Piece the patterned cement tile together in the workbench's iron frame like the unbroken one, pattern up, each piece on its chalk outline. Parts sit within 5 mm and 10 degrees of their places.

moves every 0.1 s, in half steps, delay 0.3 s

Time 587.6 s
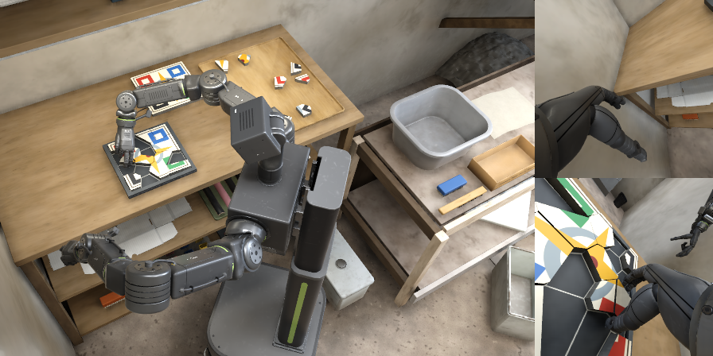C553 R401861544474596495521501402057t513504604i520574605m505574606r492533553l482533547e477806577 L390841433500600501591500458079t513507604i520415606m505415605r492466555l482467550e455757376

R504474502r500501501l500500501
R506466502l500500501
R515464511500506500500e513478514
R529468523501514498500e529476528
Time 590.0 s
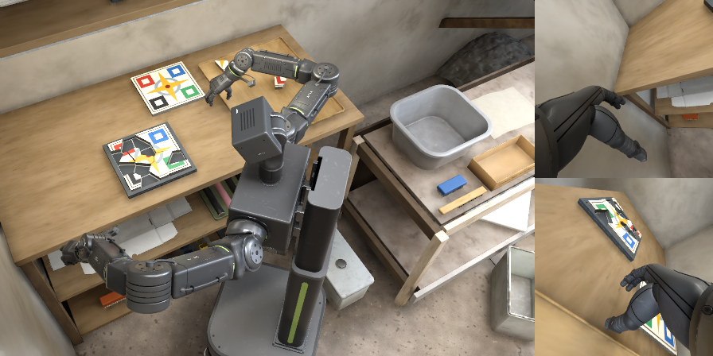C553 R481851609494599512408499460057t513504604i520574605m505574606r492534555l482533550e570802586 L390841433500600501591500458079t513507604i520415606m505415605r492466555l482467550e455758376

R628498577494556498500
R629500575496558500500
R630500573496558500500
R632498572496556500500
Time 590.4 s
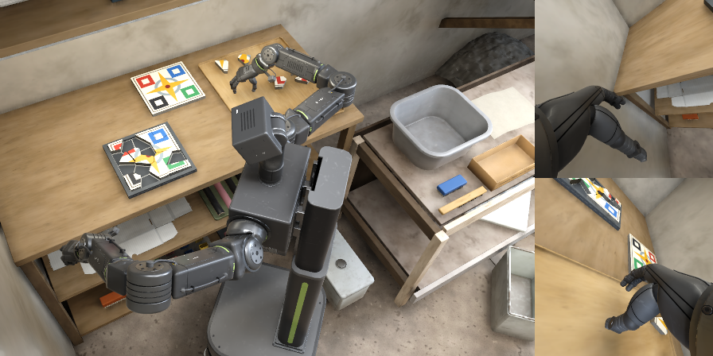C553 R504851624499600509400499495057t513504604i520574605m505574606r492534555l482533550e583803576 L390841433500600501591500458079t513507604i520415606m505415605r492466555l482467550e455758376

R633502570496556500500
R634508568495556502500
R629516564497554503500
R617520557497550501500
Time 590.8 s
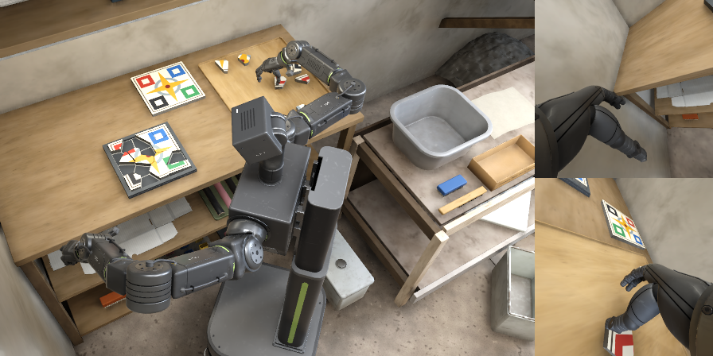C553 R527851638501600505405499530057t513504604i520574605m505574606r492534555l482533550e589802569 L390841433500600501591500458079t513507604i520415606m505415605r492466555l482467550e454758376

R598520546497542501500
R574518536498532499500
R547512522500520500500
R521506511
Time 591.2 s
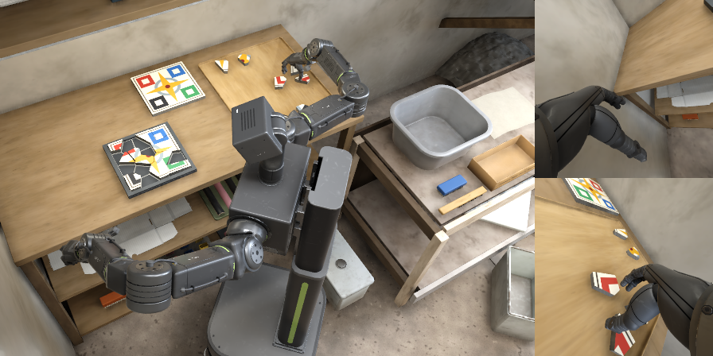C553 R550854650500600501420499560057t513504604i520574605m505574606r492534555l482533550e591803567 L390840433500600501591500458079t513507604i520415606m505415605r492466555l482467550e454758376

hold
hold
hold
hold
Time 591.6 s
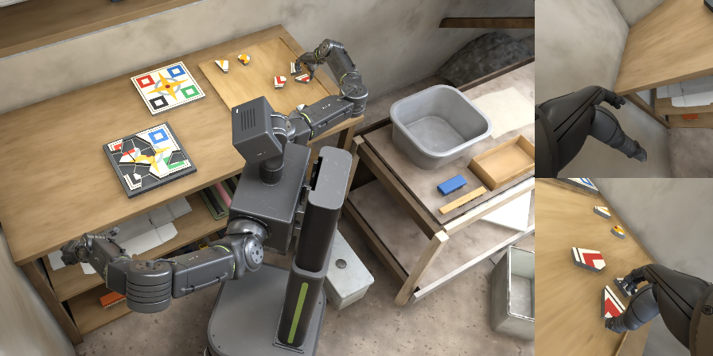C553 R561857655499600500431500572057t513504604i520574605m505574606r492534555l482533550e590804567 L390840433500600501591500458079t513507604i520415606m505415605r492466555l482467550e454758376

hold
R499498497
R499498497500502500500
hold
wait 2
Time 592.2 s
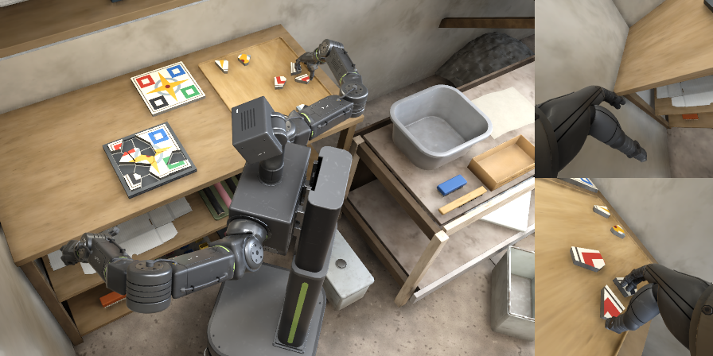C553 R560857655500600500431500572057t513504604i520574605m505574606r492534555l482533550e590804567 L390840433500600501591500458079t513507604i520415606m505415605r492466555l482467550e454758376

R502510494t500505500i500496500m500495500
R504520491
R504526491t500505500i500496500m500495500
R502524494t499505500i500496500m500495500
R502518496t499505500i500495500m500494500
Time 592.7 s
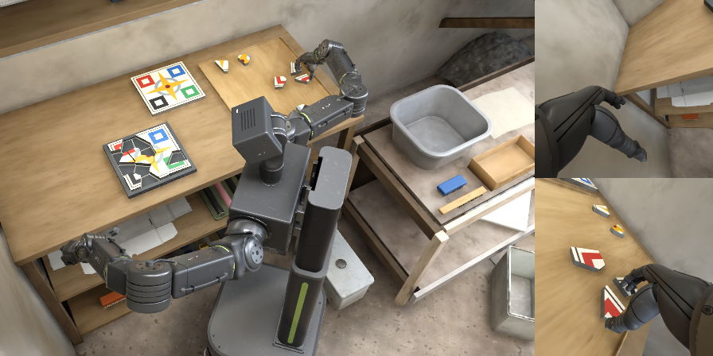C553 R560857655500600500431500573056t513505604i520574605m505573606r492534555l482533550e590804567 L390840433500600501591500458079t513507604i520415606m505415605r492466555l482467550e454758376

R501510498i500495500m500494500
Rt500504500i500495500m500494500
Rt500504500i500495500m500494500
Rt500499500i500501500m500494500
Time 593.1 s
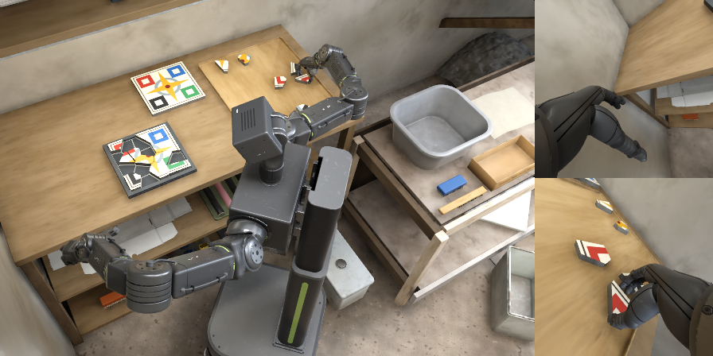C553 R561862654500600500431500573043t512511604i520568605m505566606r492534555l482533550e590806567 L390840433500600501591500458079t513507604i520415606m505415605r492466555l482467550e454758376

Rt501503500i500498500m500498499
Rt501510499i500496499m500497498r500500498l500500498
Rt501517497i499492498m500495497
Rt501517497i499493499m500494498r500500497
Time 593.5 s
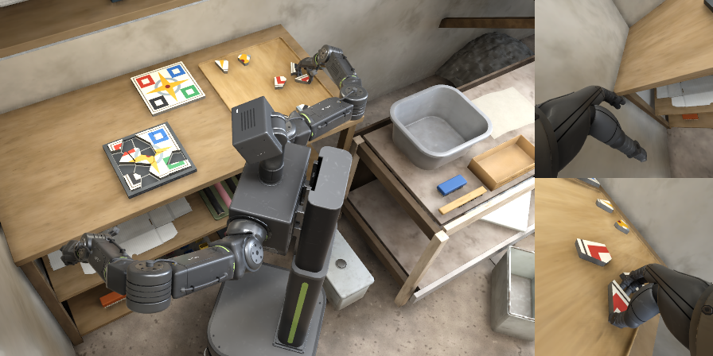C553 R561862654500600500431500573038t512512605i520565606m505561606r492534555l482533550e590807567 L390841433500600501591500458079t513507604i520415606m505415605r492466555l482467550e454758376

Ri499492499m500492498l500500498
Rr500500498
R501496498i500491499r500500498l501500498
R501488498r500500498l501501498
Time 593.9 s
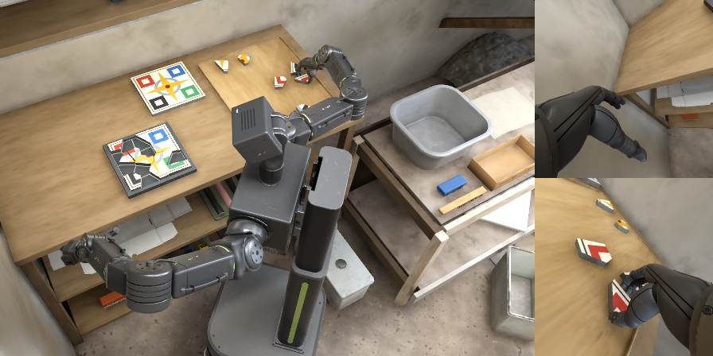C553 R561862654500600500431500573036t512514604i520564605m505561605r492534554l482533548e590807567 L390840433500600501591500458079t513507604i520415606m505415605r492466555l482467550e454758376

R501476498
R497464497r500500498l500500498
R492456492500498500500
R478458486500494500500
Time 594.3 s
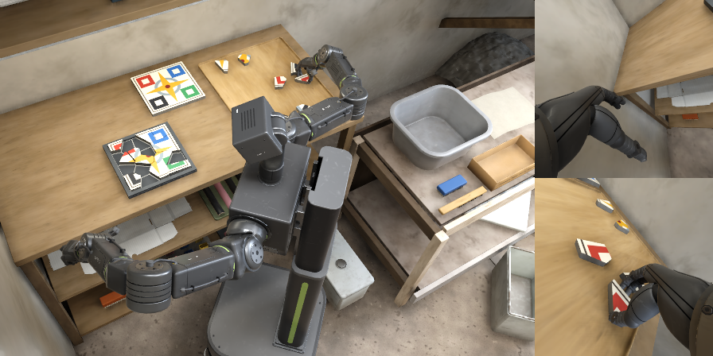C553 R561862654500600500431500573036t512514604i520564605m505560605r492534551l483533546e590807567 L390840433500600501591500458079t513507604i520415606m505415605r492466555l482467550e454758376

R458462476500488500500r500501498l500501499
R431470464500482500500
R408478450500476500500
R387486439499472502500
